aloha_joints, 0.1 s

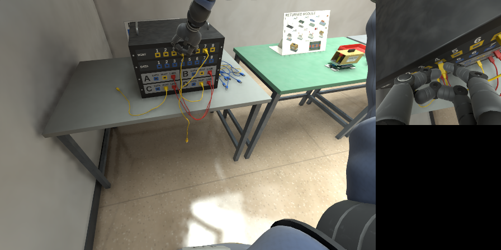R joints 118 40 -113 100 -55 -6 -91, 960 -190 1074, 59 17 -79, -35 -83 -44, 0, tips 0 -5 169, 15 20 177, -15 -25 119. Torso joints 599. Base. Head -14 46. Camera 133 -25 1416, 67 -16 -72, -24 -97 0
[2.060, 0.704, -1.969, 1.741, -0.955, -0.108, -1.582, 0.00, 0.000, -0.005, 0.169, 0.015, 0.020, 0.177, -0.015, -0.025, 0.119, 0.599, 0.000, 0.000, 0.000, -0.239, 0.806]

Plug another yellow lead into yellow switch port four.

[2.054, 0.700, -1.968, 1.724, -0.946, -0.105, -1.593, 0.00, 0.000, 0.009, 0.160, 0.015, 0.000, 0.170, -0.015, -0.025, 0.119, 0.599, 0.000, 0.000, 0.000, -0.238, 0.806]
